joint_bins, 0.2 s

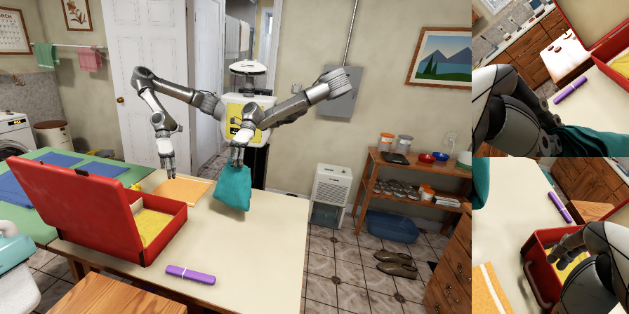R joints 108 78 -121 131 56 -28 56, 577 -207 985, 0 0 -100, 79 61 0, 85, tips 10 0 134, 25 102 136, 7 102 135, -11 43 71. L joints 117 61 -113 139 47 -66 115, 575 99 1074, 18 -1 -98, -98 5 -18, 0, tips 16 -38 135, 26 -52 135, 7 -52 136, -11 -51 132. Torso joints 682. Base. Camera 1437 361 1497, -88 -27 -40, -31 95 4

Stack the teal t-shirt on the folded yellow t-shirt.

128 128 128 128 128 128 128 209 128 128 128 128 128 128 128 128 128 128 128 128 128 128 128 128 128 128 128 0 128 128 128 128 128 128 128 128 128 128 128 128 128 129 81 128
